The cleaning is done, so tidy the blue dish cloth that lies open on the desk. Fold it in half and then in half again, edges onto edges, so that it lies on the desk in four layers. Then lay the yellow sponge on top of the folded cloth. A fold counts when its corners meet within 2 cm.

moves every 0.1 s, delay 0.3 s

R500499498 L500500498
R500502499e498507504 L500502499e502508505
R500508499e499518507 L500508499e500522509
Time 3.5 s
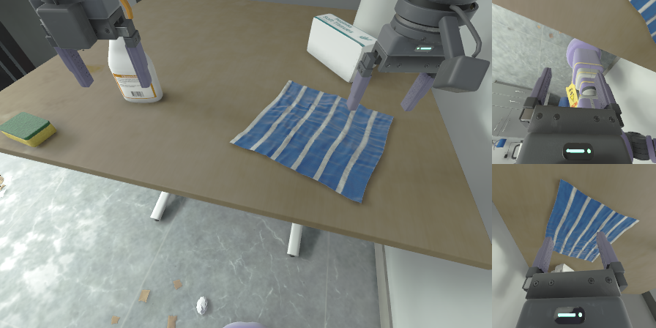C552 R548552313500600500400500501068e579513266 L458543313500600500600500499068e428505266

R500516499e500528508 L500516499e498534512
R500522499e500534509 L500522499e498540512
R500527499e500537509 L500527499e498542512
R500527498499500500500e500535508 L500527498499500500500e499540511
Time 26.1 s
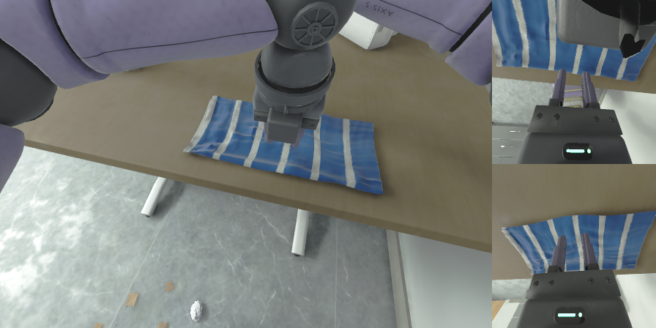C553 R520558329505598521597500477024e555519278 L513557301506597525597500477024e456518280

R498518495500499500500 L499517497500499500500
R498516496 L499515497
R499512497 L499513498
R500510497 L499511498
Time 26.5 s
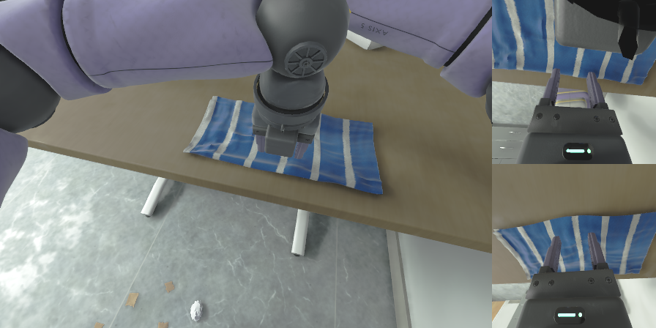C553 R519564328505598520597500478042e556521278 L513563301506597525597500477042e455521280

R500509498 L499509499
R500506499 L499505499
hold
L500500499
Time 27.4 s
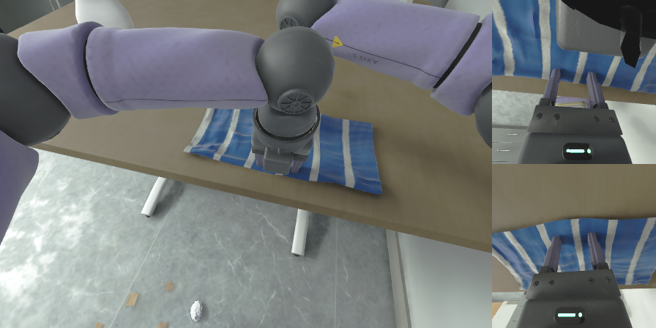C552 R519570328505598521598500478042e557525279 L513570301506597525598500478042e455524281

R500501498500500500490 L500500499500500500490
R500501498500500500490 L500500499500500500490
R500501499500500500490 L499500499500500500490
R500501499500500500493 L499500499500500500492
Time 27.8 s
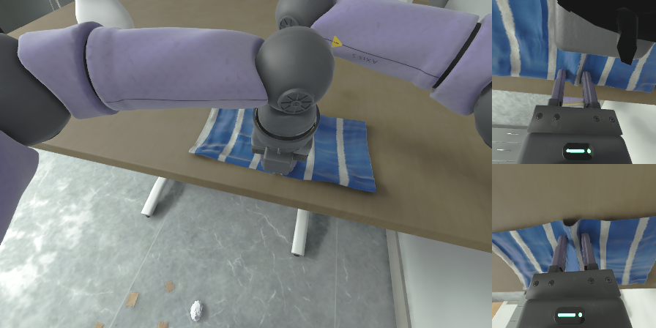C552 R519570328505598521598500478021e557525279 L513570301506597525598500478022e455524281

R500501499500500499494 L500500499500500500494
L500500499501500500495
R500501499500500500500
hold
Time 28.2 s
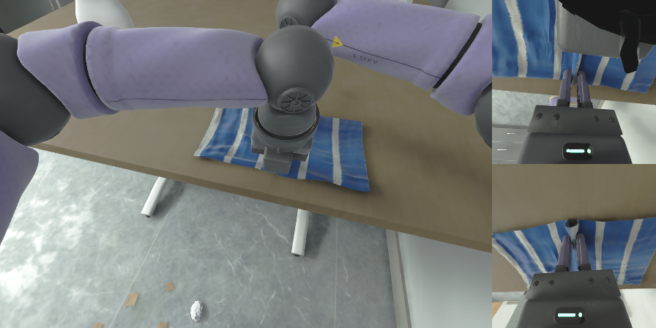C552 R519570328505598521598500478009e557525279 L513570301506597525598500478009e455525281

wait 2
R500500498
R500499498 L499499499
R500498499 L499497499
R500497499
L500498498
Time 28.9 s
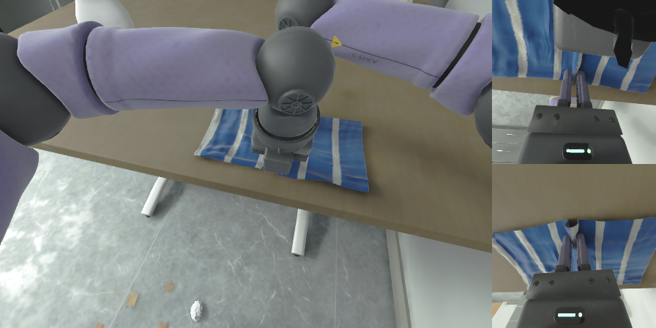C552 R519570328505598521598500478009e557525279 L513570301506597526598500478008e455524281

hold
hold
hold
R500499498500500500510 L499499499500500500510
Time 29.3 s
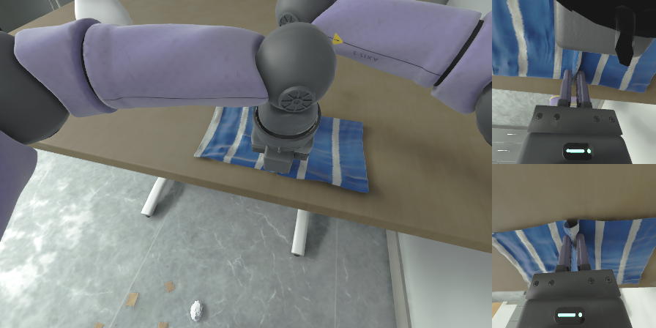C553 R519570328505598520598500478008e557525279 L513569301506597526598500478007e455524281

R500499498500500500507 L499499499500500500508
hold
L500500499500500500496
R499500499501500500497 L500500499500500500492
hold
R500499498500500500500 L499499499500500499506
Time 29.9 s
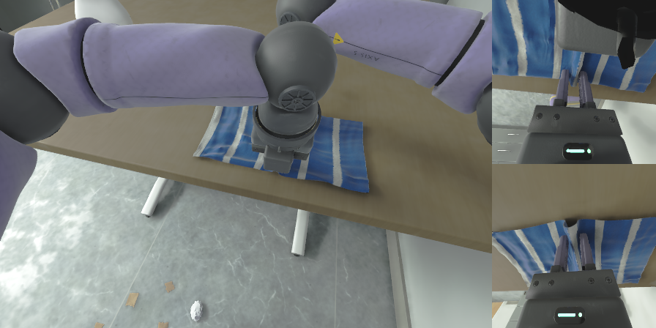C553 R519569328505598520598500478016e557525279 L513569301506597526598500478015e455524281

R500499498
L499499498500500500500
hold
R500500498500500500503 L500500499
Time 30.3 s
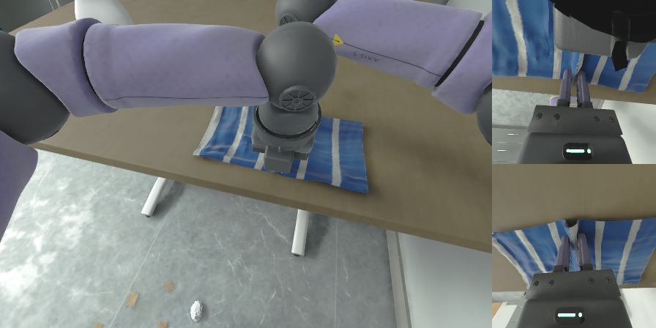C553 R519570328505598521598500478013e557525279 L513569301506597525598500478009e455524281

hold
hold
R500499499500500500497
hold
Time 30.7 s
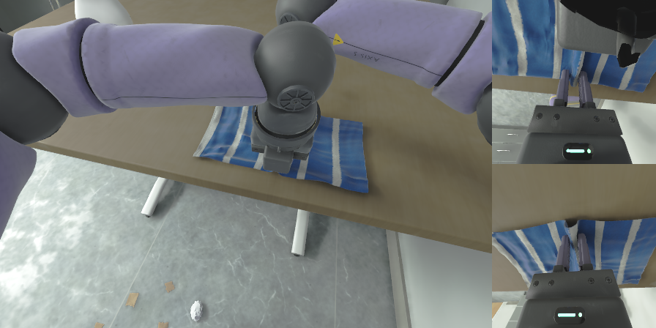C553 R519570328505598521598500478016e557525279 L513569301506597525598500478015e455524281

R499499498
hold
R500499498500500498500 L499499499500500498500
R500499498499500493500 L499499499498500493500
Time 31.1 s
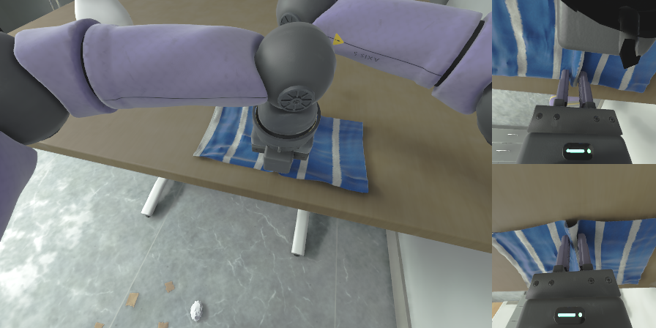C553 R519570328505598521598500478013e557525279 L513569301506597525598500478015e455524281

R500498499497500489500 L500498499497500489500
R499498499497500488503 L499499499497500488500
R500499498498500490500 L499499498498500490500
R500499498499500494500 L500499498499500495500
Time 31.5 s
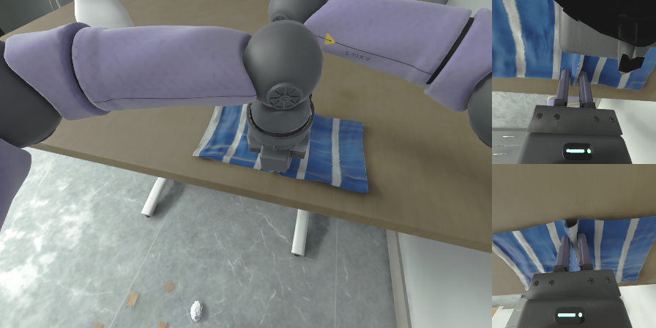C553 R519570328511597519597493479013e555524279 L513569301513596523597493478015e453525281

hold
hold
hold
hold
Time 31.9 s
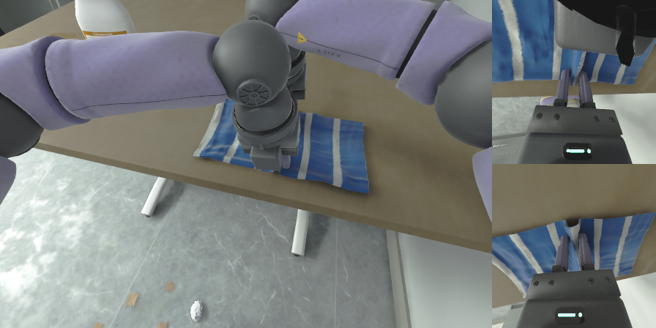C553 R519569328523596516596480479016e549523280 L513569300524595521596481479015e447528280

hold
R500500498500500500484 L500499499500500499493
L500499499500500499493
L500500499500500500493
R501499498 L500500499500500500495
hold
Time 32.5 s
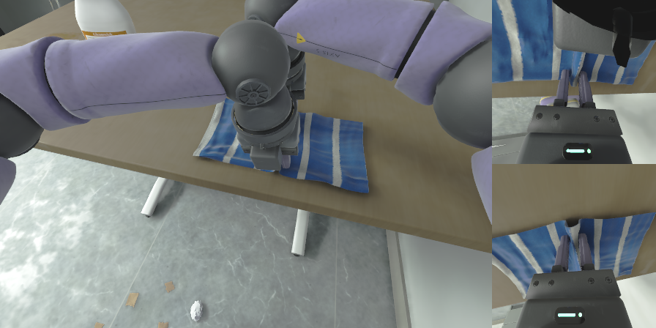C553 R519569328523596516596480479012e548523280 L513569301524595521596480479015e447528280

hold
hold
hold
hold
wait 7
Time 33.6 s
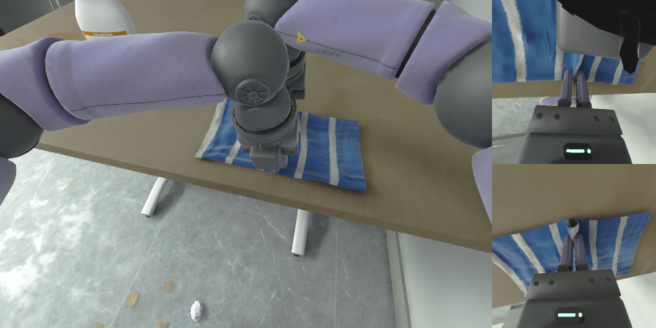C553 R519569328523596516596480479004e548523280 L513569301524595521596480479006e447528280

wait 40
R501493498 L502493498
R503485497500500499500 L504484497500500499500
R507476495500500497500 L507476496500500497500
R511470494499500496500 L510470495499500496500
R518469492499500495500 L517469492499500495500
R525470489499501494500 L524471490499500495500
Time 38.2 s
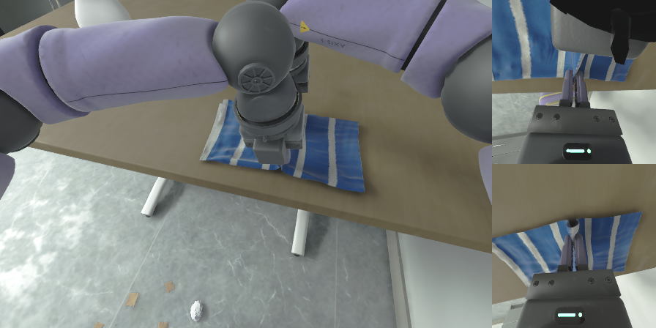C553 R520565327524596516595479479004e549522280 L514564300525594521595479479004e448527280

R530473488498501494500e514483491 L529474488499501494500e521487500
R532477487498501494500e514479489 L531476488498501494500
R533478487498501494500e514479487 L532478488498501494500
R533478487498501493500e513480485 L533479487499501493500
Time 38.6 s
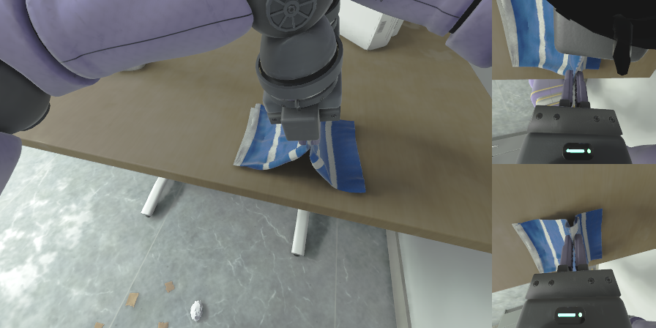C553 R529552324532594515594472479004e552515278 L523552297532593519594472479004e453521280

R533479487499501493500e511480485 L533479487499501493500
R533479487499501493500e512485486 L531479488499501493500
R531480487498501494500e511491489 L529481488499501494500
R528483489498501494500 L527482489499500494500
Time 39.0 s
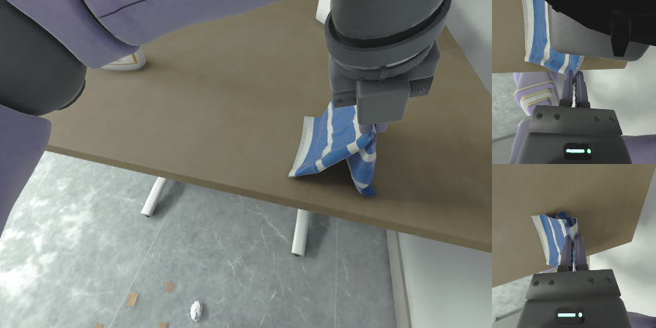C553 R543542319540591512590463478004e560505271 L537542292541590516590463478004e463515279

R522486491499500495500 L521486492499500495500
R515489493499500497500 L514490494
R507494495 L507494496500500498500
R501498498500500499500
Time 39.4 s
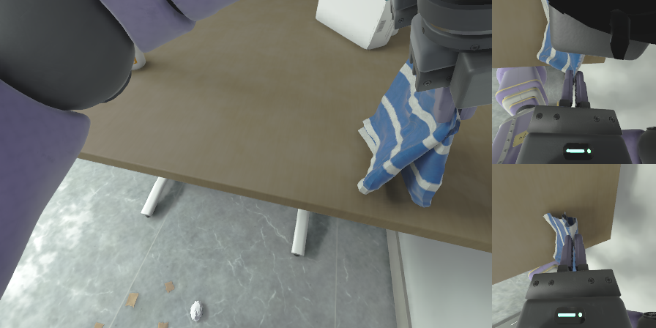C552 R557534315548587510587455478004e566499265 L550534288548586514587455479004e474512276

hold
hold
hold
hold
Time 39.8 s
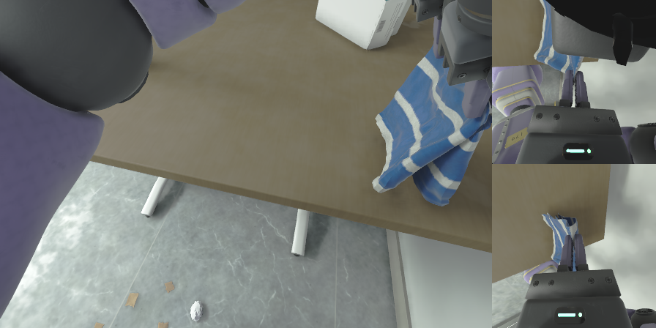C552 R560532314550586509586453479004e568498263 L553532287550585514586453479004e477511275

L498499499
L497499499
hold
hold
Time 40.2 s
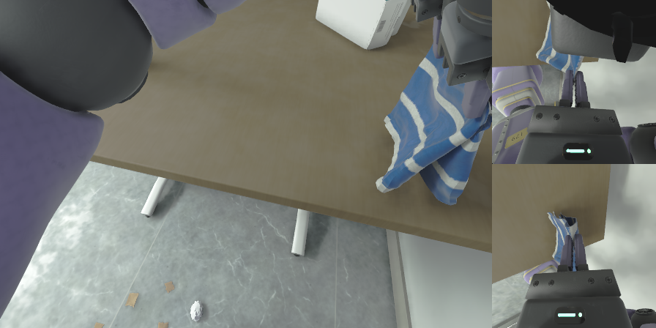C552 R560532314550586509586453479004e568498263 L553532287550585514586453479004e477511275

hold
hold
hold
hold
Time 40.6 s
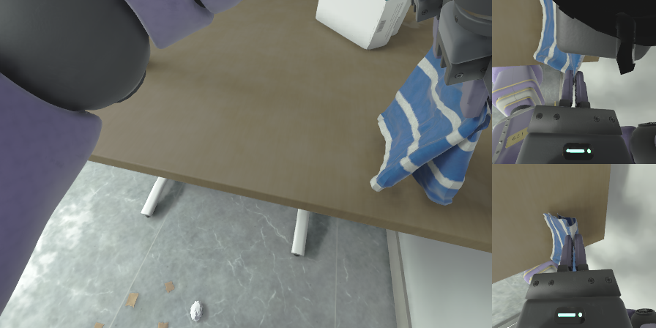C552 R560532314550586509586453479004e568498263 L553532287550585514586453479004e477511275

hold
hold
hold
hold
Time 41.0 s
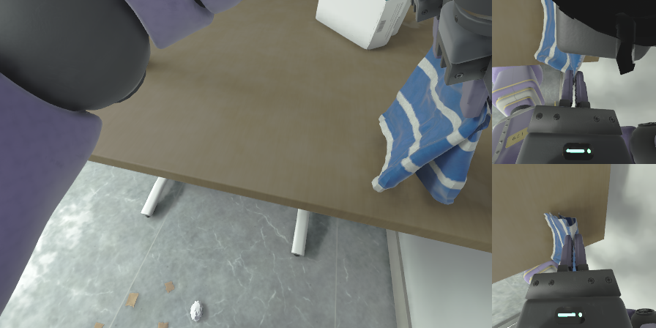C552 R560532314550586509586453479004e568498263 L553532287550585514586453479004e477511275

hold
hold
hold
hold
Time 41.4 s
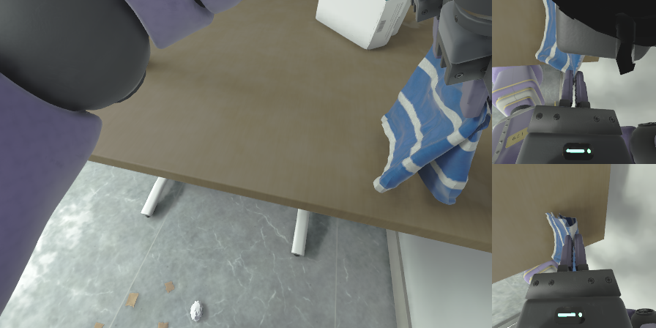C552 R560532314550586509586453479004e568498263 L553532287550585514586453479004e477511275

hold
hold
hold
hold
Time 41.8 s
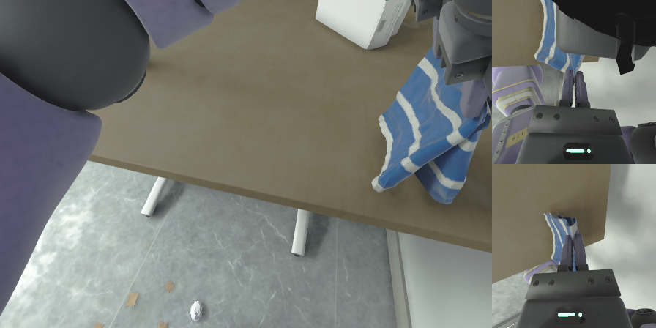C552 R560532314550586509586453479004e568498263 L553532287550585514586453479004e477511275

R498503499499500495500 L498503499499500495500
R496507500498500490500 L495507499498500490500
R487510502497500488500e477500512 L487510502497500489500
R479510504497501489500e469500514 L479510504497501490500
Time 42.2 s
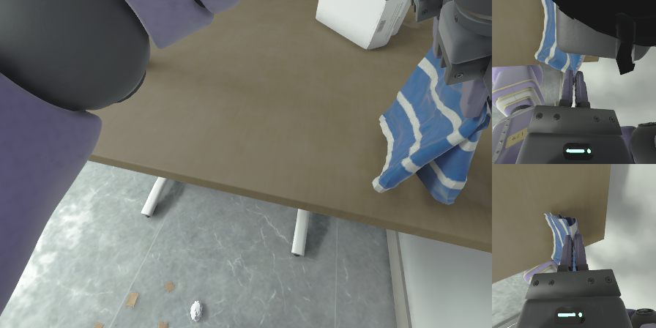C552 R560532314550586509585452479004e568498263 L553532287551585514585452479004e477511275

R473508505e470504514 L473509506
R469508506500500500500 L469508506
R468508506501499503500 L468507506500500502500
R468508506502500504500 L468508507501500504500
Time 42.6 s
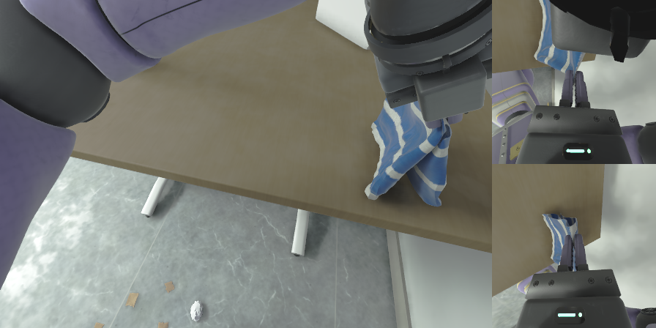C553 R553537316563577505576438480004e559498267 L546537289563577511577439480004e466518280

R469510506502500504500 L468511506501500505500
R469512506501500504500 L469513506501500505500
R470515505501500505500 L470514506501500505500
R471517505502499505500 L471516505501500505500e477506495
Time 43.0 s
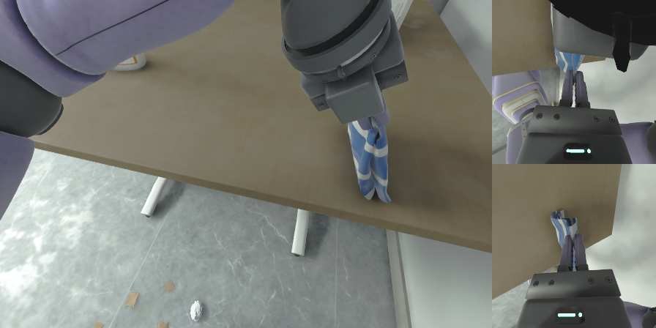C553 R539541319560580507579442480004e549501272 L533540292561578511579442480004e454523280

R474519504502499505500 L473519505501500505500
R475521504501500505500 L474520505501500505500
R477523504501500505500 L476523504501500505500
R479524503502500505500 L479525503502500505500
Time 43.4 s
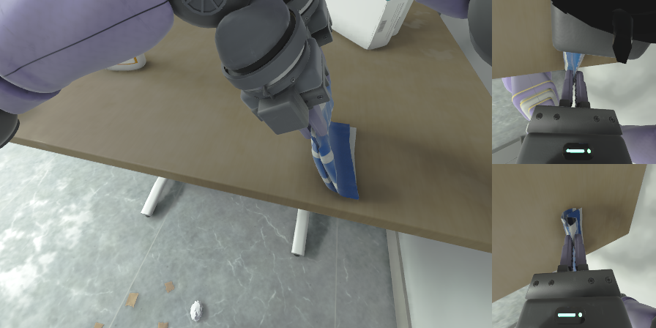C553 R526548322555583508583448479004e539506275 L520547295555582513583448479004e443526278

R482525502502500505500 L482525503502500505500
R485525502502500504500 L484524503501500505500
R489521501501500503500 L487521502500500504500
R492515500501500503500 L491515501501500503500
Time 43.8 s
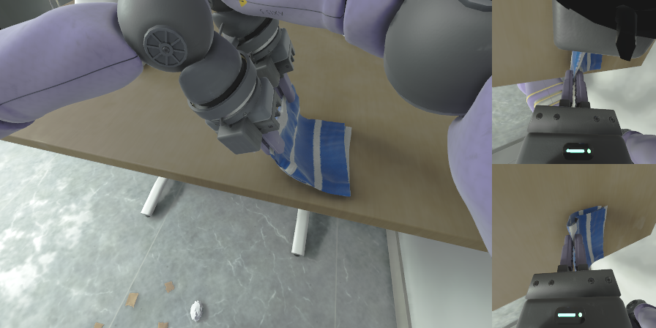C553 R516558324548587510586454478004e532512277 L510558297550586514586454478004e435531276

R496507499 L496507500
L499502499
hold
hold
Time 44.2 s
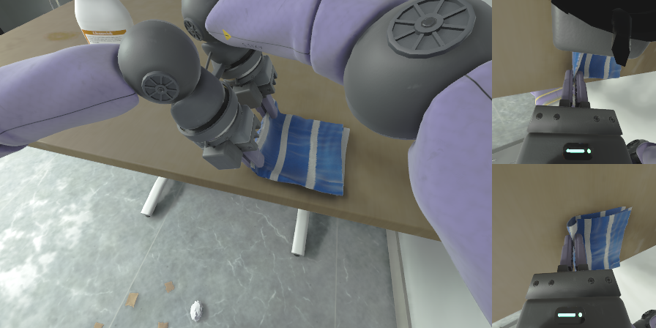C553 R511567325544589511588459477004e528518278 L504566298545588515588459477004e431535273

hold
hold
L502499498
L503498499
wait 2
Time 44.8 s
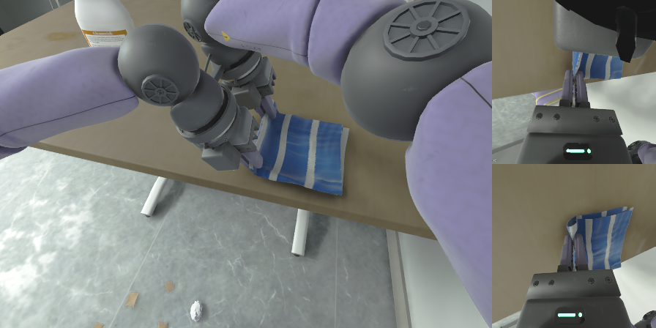C553 R511567325544589511588459477004e528519278 L504566298545588515588459477004e431535273

L501500498
hold
R502496497 L501495498
R504488497500500499500 L503488498499500499500
R506479496499500497500 L506479498499500497500
R509471495499500496500 L508470497499500496500
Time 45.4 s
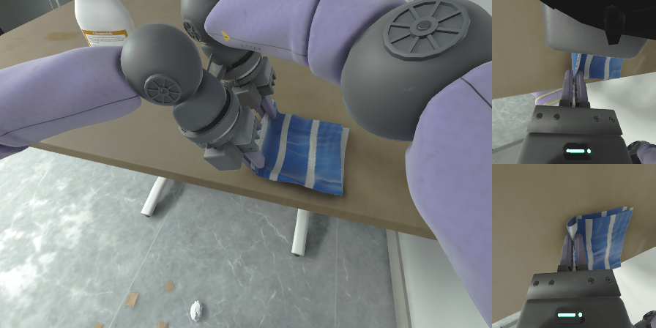C553 R511567325544589511588459477004e528519278 L505566298545588515588459477004e432535274

R513465494499500496500 L512465496499500496500
R519462493499500495500 L518462495499500495500
R525463492498500494500 L524462493499500494500e517482506
R530465491498500493500 L529465492498500493500
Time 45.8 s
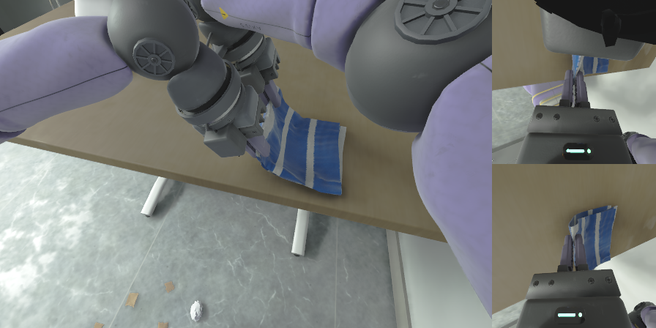C553 R513558325548587510587455478004e527515277 L507558298548586514587455478004e433531274

R534469490498500493500 L533469491498500493500
R538474489498500493500e521482493 L537474491499500493500
R540480488499500493500 L540479490499500493500
R542484487499500494500 L541484488499500494500
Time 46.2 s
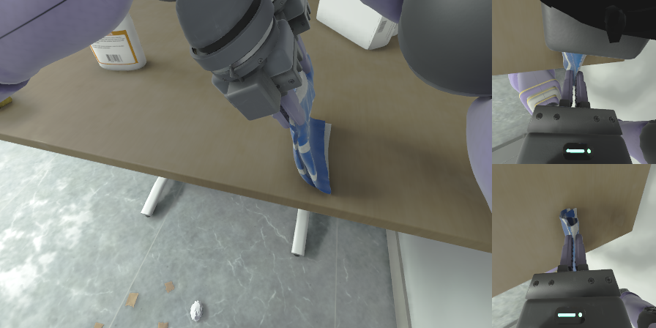C553 R522542323555583508583448479004e532507275 L516542296555582512583448479004e440523277

R542488487499501495500 L542489488499500495500
R543492488499501496500 L543493489499500496500
R543496488499500496500 L543496489499500496500
R543498487499500497500 L542497488500499496500
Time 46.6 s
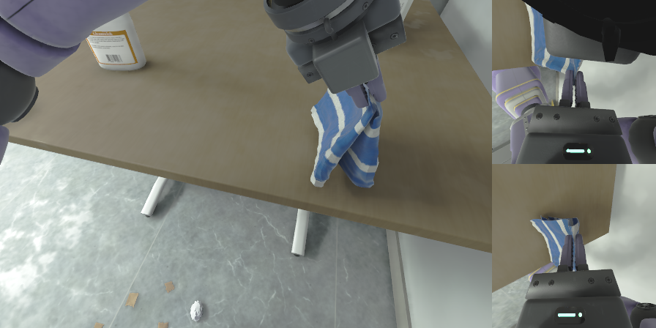C553 R539533319562578507577440481004e545498270 L533532292563577510577440480004e453518279

R540498488499500497500 L540498488500499497500
R536498489499500497500 L537499489500500497500e531495491
R530498491 L530499491e526497491
R522498493500500498500 L521498494500500498500
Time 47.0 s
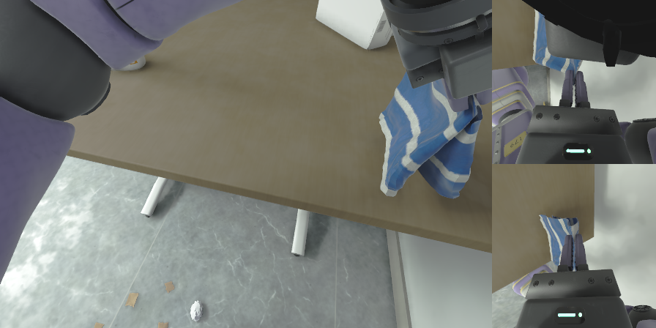C553 R559531314566575506574436481004e560495265 L552530287567574509574436481004e469516279

R513498495 L513499496
R504499497
hold
L498499499
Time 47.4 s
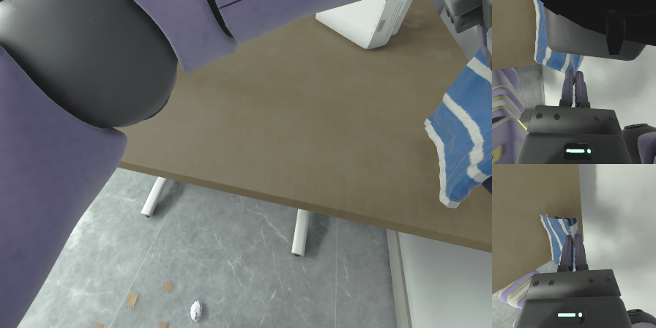C552 R572530311568573505572434482004e569496260 L566530284568572509573434482004e481514275

hold
hold
hold
L497500499
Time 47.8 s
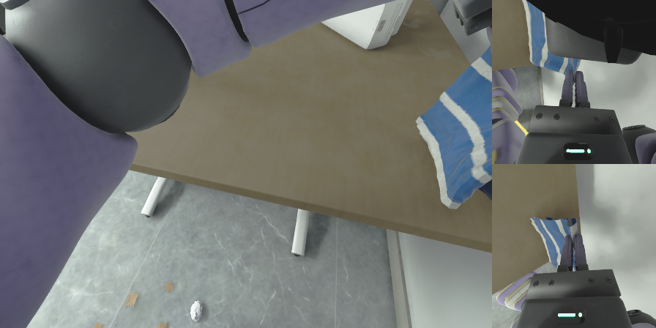C552 R574530310569573505572433482004e570496259 L567530284569572509572433482004e482514275

hold
hold
L498499498
hold
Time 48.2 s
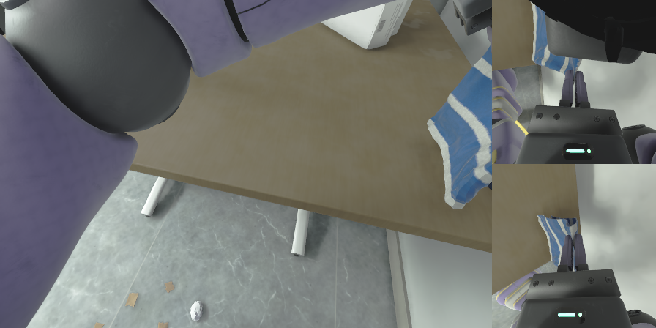C552 R574530310569573505572433482004e570496259 L567530284569572509572433482004e482514275

hold
hold
hold
hold
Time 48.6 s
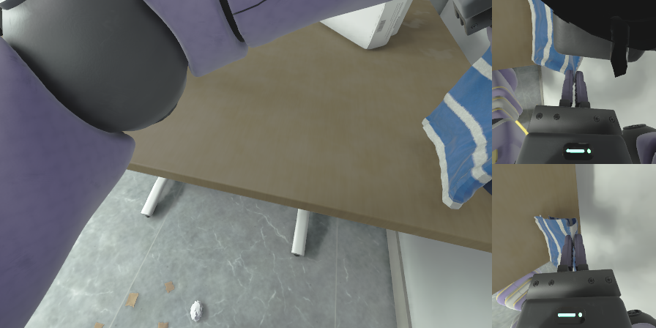C552 R574530310569573505572433482004e570496259 L567530284569572509572433482004e482514275

hold
hold
hold
hold
